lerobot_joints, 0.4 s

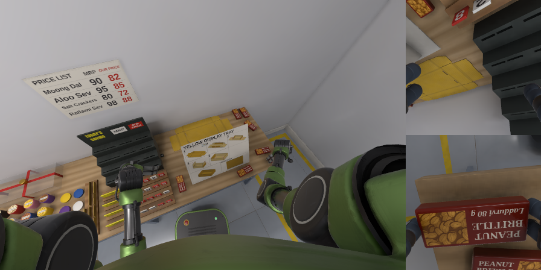R joints 38 12 64 -32 -47 -127, 444 -558 32, 0 1 -100, -26 97 0, 100, tips 0 -59 146, 12 58 147, -12 58 147. L joints 3 -28 134 -26 -66 -103, 401 251 246, 44 -21 -87, 39 92 -3, 104, tips 0 61 145, 12 -60 147, -12 -60 147. Torso joints 814. Base. Camera 100 -10 985, 52 -6 -85, -12 -99 0
{"right_j1.pos": 38.1, "right_j2.pos": 11.9, "right_j3.pos": 63.8, "right_j4.pos": -31.8, "right_j5.pos": -46.6, "right_j6.pos": -126.7, "right_grip.pos": 79, "right_thumb_x.pos": 0.0, "right_thumb_y.pos": -58.9, "right_thumb_z.pos": 145.5, "right_index_x.pos": 11.5, "right_index_y.pos": 58.2, "right_index_z.pos": 146.6, "right_middle_x.pos": -11.5, "right_middle_y.pos": 57.9, "right_middle_z.pos": 146.7, "left_j1.pos": 3.4, "left_j2.pos": -28.4, "left_j3.pos": 133.9, "left_j4.pos": -25.8, "left_j5.pos": -66.2, "left_j6.pos": -103.0, "left_grip.pos": 82, "left_thumb_x.pos": 0.0, "left_thumb_y.pos": 60.9, "left_thumb_z.pos": 145.2, "left_index_x.pos": 11.5, "left_index_y.pos": -60.2, "left_index_z.pos": 146.5, "left_middle_x.pos": -11.5, "left_middle_y.pos": -60.2, "left_middle_z.pos": 146.5, "t1.pos": 814.3, "forward.pos": 0.0, "left.pos": 0.0, "turn_left.pos": 0.0}

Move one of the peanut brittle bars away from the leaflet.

{"right_j1.pos": 37.8, "right_j2.pos": 13.1, "right_j3.pos": 59.4, "right_j4.pos": -33.7, "right_j5.pos": -43.9, "right_j6.pos": -123.9, "right_grip.pos": 67, "right_thumb_x.pos": 0.0, "right_thumb_y.pos": -45.4, "right_thumb_z.pos": 146.6, "right_index_x.pos": 11.5, "right_index_y.pos": 45.4, "right_index_z.pos": 147.7, "right_middle_x.pos": -11.5, "right_middle_y.pos": 45.6, "right_middle_z.pos": 147.7, "left_j1.pos": 3.4, "left_j2.pos": -28.4, "left_j3.pos": 133.9, "left_j4.pos": -25.8, "left_j5.pos": -66.2, "left_j6.pos": -103.0, "left_grip.pos": 82, "left_thumb_x.pos": 0.0, "left_thumb_y.pos": 61.0, "left_thumb_z.pos": 146.1, "left_index_x.pos": 11.5, "left_index_y.pos": -60.2, "left_index_z.pos": 146.2, "left_middle_x.pos": -11.5, "left_middle_y.pos": -60.2, "left_middle_z.pos": 146.2, "t1.pos": 814.3, "forward.pos": 0.0, "left.pos": 0.0, "turn_left.pos": 0.0}
